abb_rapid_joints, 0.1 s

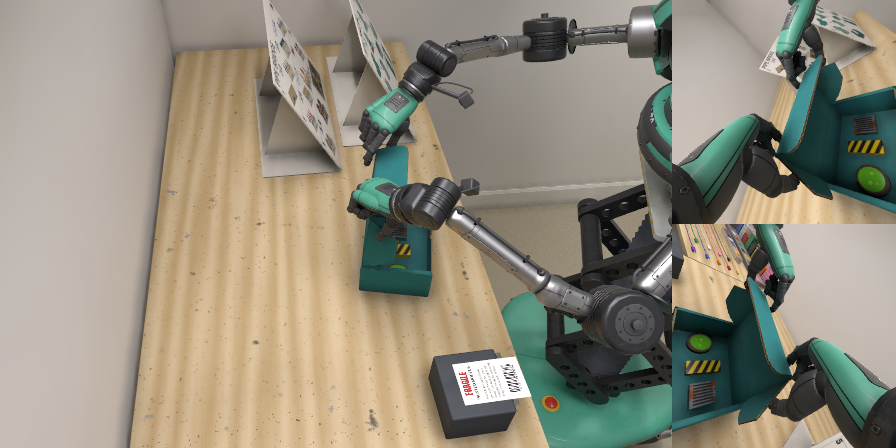R joints 75 14 -64 74 64 -52 -10, 619 87 189, 23 11 -97, 49 84 22, 31, tips 14 15 124, 15 78 125, 6 43 75, -10 40 66, -22 39 60. L joints 42 45 -17 92 72 -68 -32, 598 271 189, 25 -7 -97, -68 69 -23, 31, tips 15 -15 124, 15 -78 125, 6 -44 74, -10 -40 66, -21 -39 60. Torso joints 270. Base. Camera 499 1038 1001, 14 -67 -73, -97 -23 2
T_ROB_R: MoveAbsJ [74.7,14.4,-64.1,73.5,63.9,-52.3,-10.2], vmax, fine, tool0;
T_ROB_R: g_MoveTo 31.1;
T_ROB_R: Set_thumb [14.1,14.5,124.3];
T_ROB_R: Set_index [15.4,77.9,125.0];
T_ROB_R: Set_middle [5.9,43.3,74.6];
T_ROB_R: Set_ring [-9.6,40.1,65.5];
T_ROB_R: Set_little [-21.6,39.3,59.8];
T_ROB_L: MoveAbsJ [41.6,45.0,-16.6,91.9,71.6,-67.7,-32.3], vmax, fine, tool0;
T_ROB_L: g_MoveTo 31.1;
T_ROB_L: Set_thumb [14.5,-14.7,124.2];
T_ROB_L: Set_index [15.3,-77.8,125.4];
T_ROB_L: Set_middle [5.9,-43.8,74.3];
T_ROB_L: Set_ring [-9.7,-39.9,66.2];
T_ROB_L: Set_little [-21.5,-39.2,59.6];
Set_torso [269.8];
Set_base [0.0,0.0,0.0];

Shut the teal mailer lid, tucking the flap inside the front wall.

T_ROB_R: MoveAbsJ [74.7,12.8,-64.8,73.6,62.1,-52.2,-8.0], vmax, fine, tool0;
T_ROB_R: g_MoveTo 29.9;
T_ROB_R: Set_thumb [15.0,15.2,124.3];
T_ROB_R: Set_index [15.4,77.8,124.9];
T_ROB_R: Set_middle [5.9,44.1,75.3];
T_ROB_R: Set_ring [-9.6,40.2,65.0];
T_ROB_R: Set_little [-21.5,39.3,59.9];
T_ROB_L: MoveAbsJ [41.2,44.4,-17.3,93.4,70.4,-67.3,-30.5], vmax, fine, tool0;
T_ROB_L: g_MoveTo 30.4;
T_ROB_L: Set_thumb [15.2,-15.3,124.2];
T_ROB_L: Set_index [15.3,-77.6,125.4];
T_ROB_L: Set_middle [5.9,-43.8,74.2];
T_ROB_L: Set_ring [-9.8,-40.6,65.6];
T_ROB_L: Set_little [-21.1,-39.2,58.9];
Set_base [0.0,-0.1,0.0];
